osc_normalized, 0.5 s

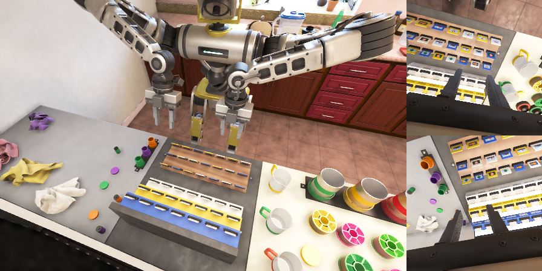R 380 -99 242, 32 -1 -95, 0 100 -1, 46. L 339 136 223, 13 1 -99, 0 100 1, 46. Base. Camera 768 196 714, -60 -23 -76, -32 95 -3

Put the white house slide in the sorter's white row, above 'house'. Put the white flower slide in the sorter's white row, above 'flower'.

[-0.004, 0.120, -0.676, 0.003, -0.289, 0.002, 0.16, -0.076, -0.155, -0.616, 0.001, -0.100, -0.013, 0.16, 0.000, 0.000, 0.000]
